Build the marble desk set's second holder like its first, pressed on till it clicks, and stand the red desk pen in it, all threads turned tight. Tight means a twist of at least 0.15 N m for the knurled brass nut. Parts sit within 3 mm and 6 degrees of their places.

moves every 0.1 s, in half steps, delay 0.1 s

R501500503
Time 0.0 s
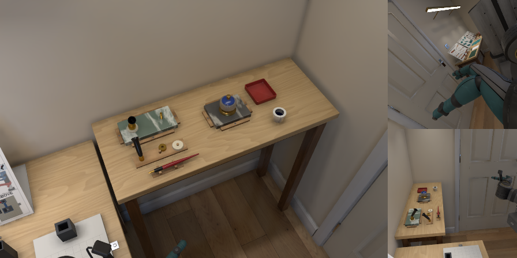C553 R499657296582510556556509417081t513490603i518589604m503590605e423662218

Rm500499500
Ri498500500m500484499
Ri496500500m500463488
Ri496500500m501452468
Ri497500500m502463463
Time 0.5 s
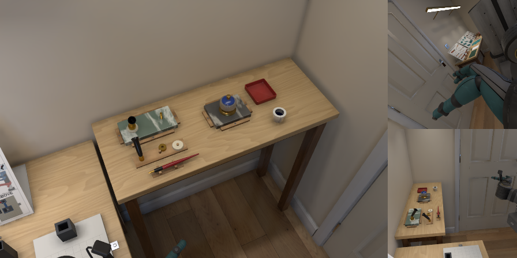C553 R498657296582510556556509417074t513490603i515589604m503563600e423662218

Rm501483472
Rm501496487
Rm500499494
R502500501m500500496
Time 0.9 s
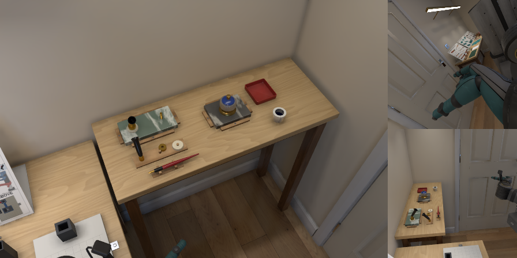C553 R498657296582510556556509417061t513490603i513589604m505537566e423662218

Rm500500497 B501497499
B503489497
B506477494
B509466492
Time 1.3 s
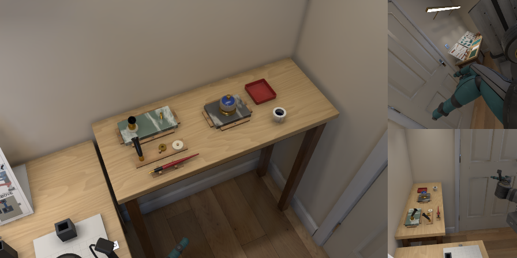C553 R501657298582510556555509417061t513489603i513589604m505537563e424662219

B512456489
B513449487
B515442485
B516438484
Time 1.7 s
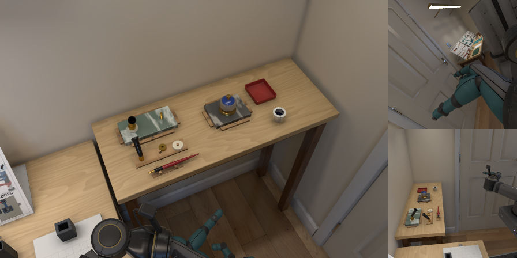C553 R518657313584510553552509415061t513489603i513589604m505537562e437662235

B517435483
B516435483
B516438484
B515442485
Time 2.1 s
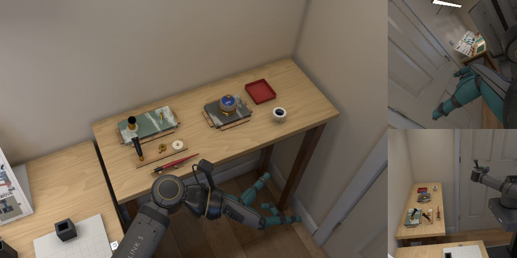C553 R542657332587510549548508413061t513489603i513589604m505537562e457662257

B513448487
B511457489
B509467492
B506477494
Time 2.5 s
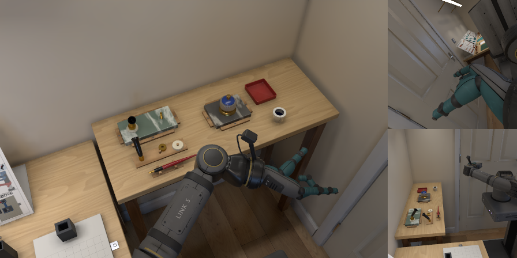C553 R561657345589510545545509411061t513489603i513589604m505537562e474662275

B503488497
B506497499
B518501500
B533501501
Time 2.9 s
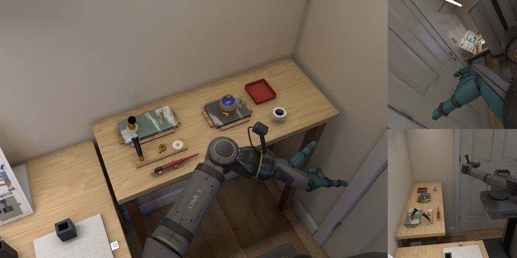C553 R564657349589510545544509411061t513489603i513589604m505537562e479662281

B545500501
B554500500
B558500500
B556500501
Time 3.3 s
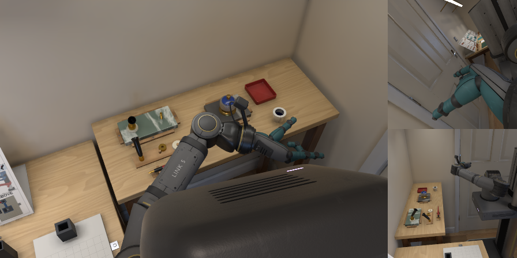C553 R556657367589510545544509411061t513489603i513589604m505537562e472662297

B550500501
B540500500
B526500500
hold
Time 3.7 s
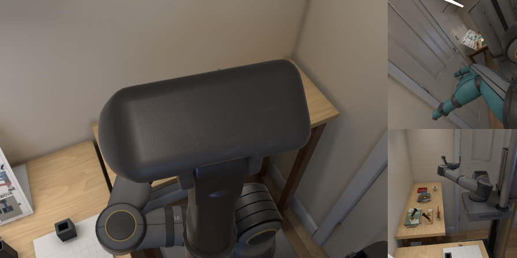C553 R547657386589510545544508411061t513489603i513589604m505537562e463662316

hold
B500500500
R501500503
R498500511497496505500
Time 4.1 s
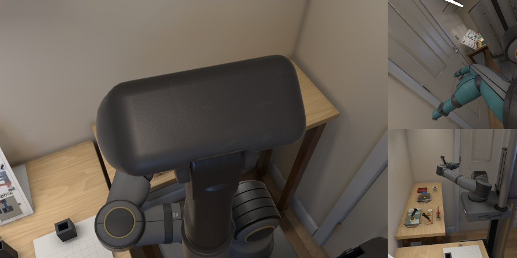C553 R547657386589510545544509411061t513489603i513589604m505537562e462662318

R495498511492492512500
R494496517489484521500e510468485
R488494526484478528500e515456481
R485490531479468536500e522444476
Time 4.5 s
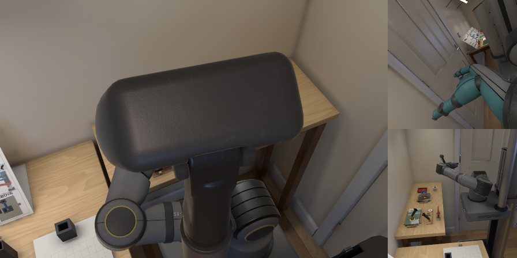C553 R546657389585519549549508413061t513489603i513589604m505537562e462660318

R482486536473460542500e531428470
R481480540470450547500e544414469
R482476543466442549500e557404467
R488474545465434551500e569398470
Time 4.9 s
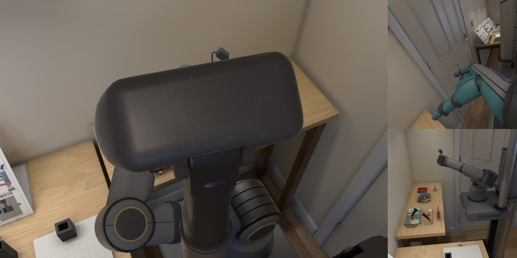C553 R542656395564546562566510425061t513489603i513589604m505537562e467648313

R495472544463426550500e583394477
R509472546464420548500e597394486
R523476546465416547500e611396497
R529488544469410542500e620404506
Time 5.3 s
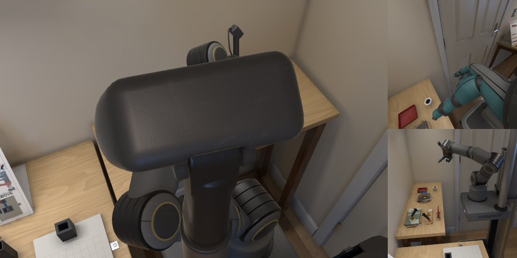C553 R539652402517573567587520455061t513489603i513589604m505537562e480631309

R502506542474398540500e621422500
R453520536484386540500
R409526527493378541500
R385524519504376538500
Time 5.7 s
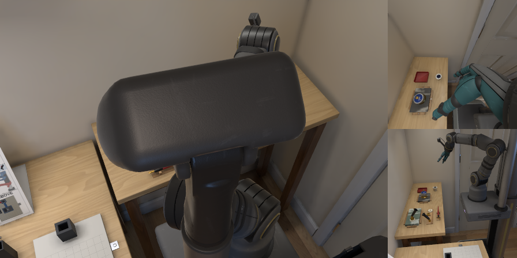C553 R535653408462579549592540506061t513489603i513589604m505537562e500616309

R383520513514378537500
R386516510521382535500e597480512
R393514507527390532500e593482526
R401514506534400529500e583484537
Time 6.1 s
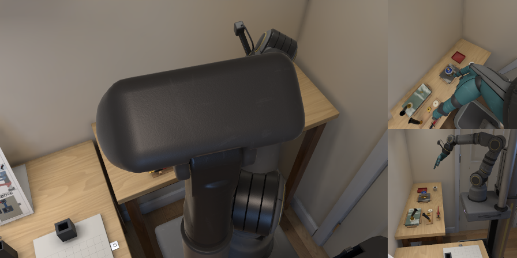C553 R515656409425565512556553564061t513489603i513589604m505537562e517612308

R411516505538412527500e569486544
R420518506540424523500e556488550
R428522508542434520500e542492553
R435522508541444517500e530494553
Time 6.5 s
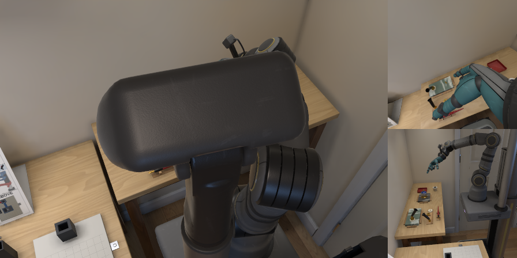C553 R500659409417554483509541591061t513489603i513589604m505537562e529609315

R444524509539454513500e523496550
R451524509538462510500e516496546
R459526509536468507500e509496541
R466524509533476504500e503498535
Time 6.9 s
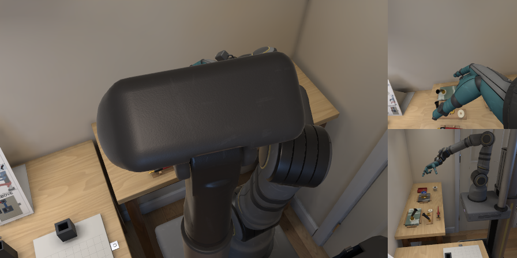C553 R491663410419553473480519596061t513489603i513589604m505537562e534608324

R471520508528482501500e498498529
R478518508522486500500e498498522
R484514506517490499500e498500518
R490510505512494500500
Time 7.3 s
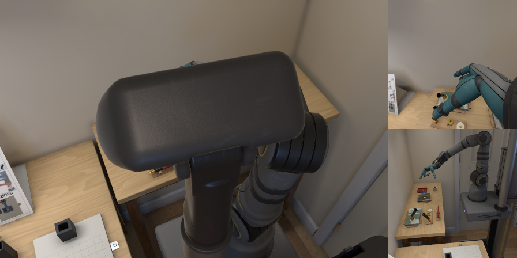C553 R486666412422556473470504595061t513489603i513589604m505537562e534608329

hold
hold
R499500502
hold
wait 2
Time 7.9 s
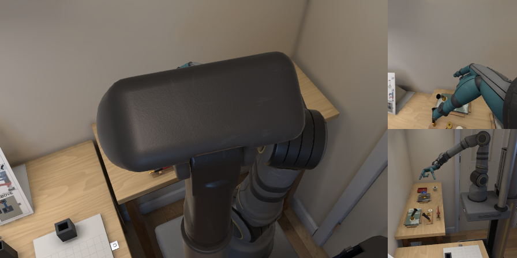C553 R485667412422557474468500595061t513489603i513589604m505537562e534608330

R499506502e499506502
R499518502e499518502
R501534503e500534500
R502548501e500546500
R502560501e498552503
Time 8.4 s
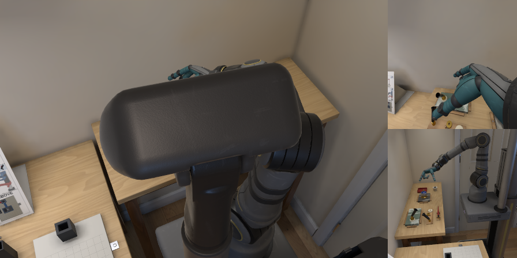C553 R485671412422557474468500595061t513489603i513589604m505537562e533610331

R500564500e496554507
R499560502e497554505
R499556502e499554502
R501554503e500554500
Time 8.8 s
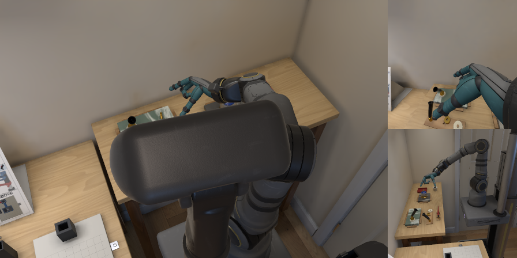C553 R485681412422557474468500595061t513489603i513589604m505537562e533619331

R502554501e500554500
R502554501e499554502
R500554500e499554502
R499552502e500554500
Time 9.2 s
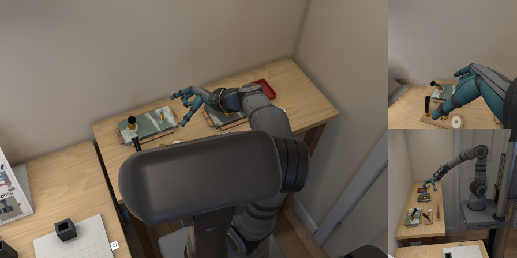C553 R485690412422557474468500595061t513489603i513589604m505537562e533628331

R499554502e500554500
R499552502e503554499
R502552501e502554501
R502552501e500552500
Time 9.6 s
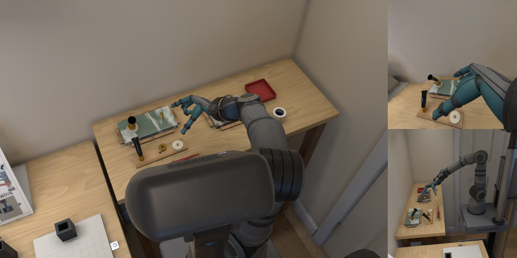C553 R485699412422557474468500595061t513489603i513589604m505537562e533637331

R502550501e500552500
R499550502e500552500
R499542502e503554495
R499532502e506546494
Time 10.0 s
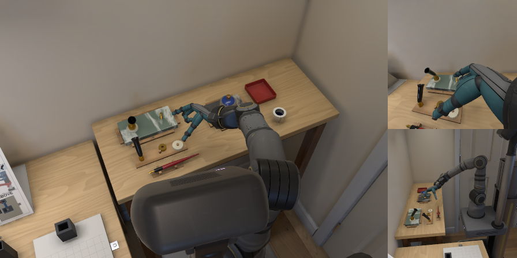C553 R485708412422557474468500595061t513489603i513589604m505537562e533646331

hold
hold
hold
hold
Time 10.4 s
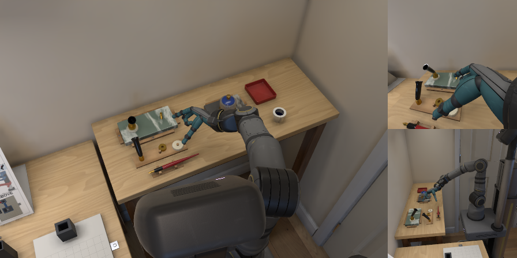C553 R485711412422557474468500595061t513489603i513589604m505537562e534652330

R503524502501498498500t500505501i500495501
R508546503t500511501i500490501
R508568503t500512501i500488501
R506572502500498500500t500513500i500487500
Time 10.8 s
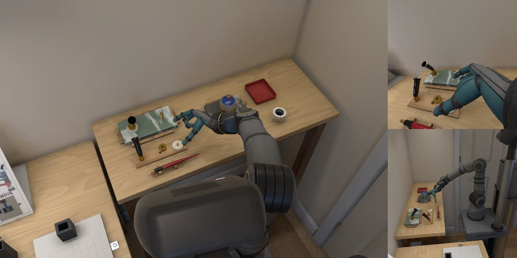C553 R486715412423558473467500594050t513497605i513581605m505537562e532651332

R503554502t500503500i500498500
Rt500512500i500487500m500500499
Rt500503500i500497500m501500500
Rt500512500i500489500m500500499
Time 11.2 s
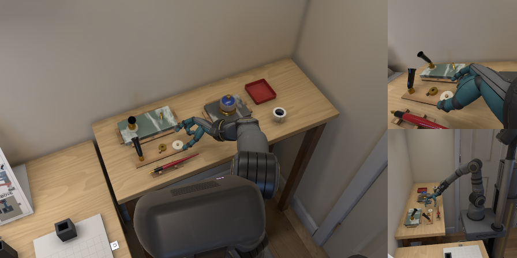C553 R486723412423558473466500594034t513507605i513570605m505537562e526652339

Rt502527494i502475494m500500497
Rt500499500i500502500m500500501
R497508501m500500501
R492524497i499516502
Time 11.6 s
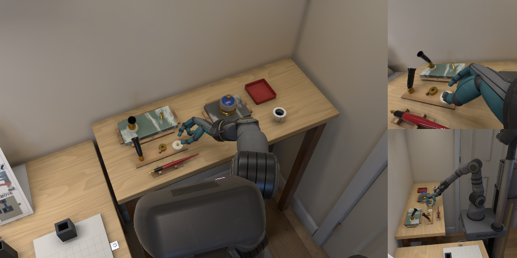C553 R486724412423558473466500594015t513520604i514559604m505537561e526652339

R488536497
R488538497
R489532498
R494522498
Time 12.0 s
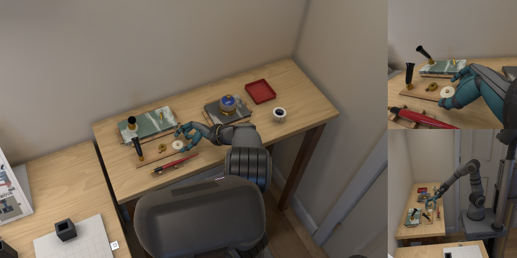C553 R484729412423558473466500594032t513509605i513570605m505537562e523652343

R496514500
hold
hold
hold
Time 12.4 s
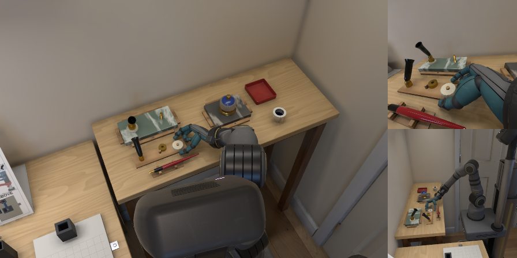C553 R484731412423558473466500594032t513509605i513570605m505537562e521653345

hold
Rt500506500i500495500
hold
Ri500495500
Rt500504500i500495500
Rt500504500i500495500
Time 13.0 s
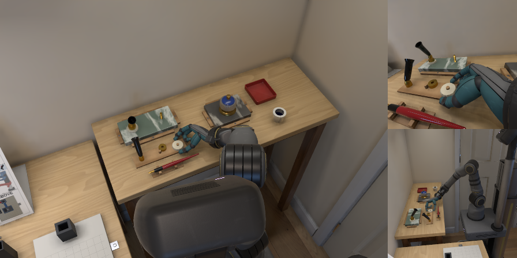C553 R484731412423558473466500594025t513514605i513565605m505537562e521653345

Rt500504500i500495500
Rt500500499i500499500
Rt500504499i500495499m500500499
R500498500t500505499i500494499m500500497
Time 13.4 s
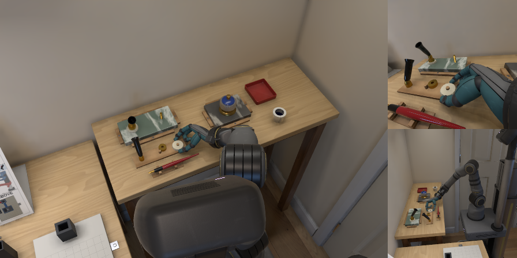C553 R484731412423558473466500594022t513515605i513563606m505537562e521653345

R500492500t500506499
R502482501t500504500i500496500m500500497
R502472501t500503500m500500497
R495464511i501495499m500500498
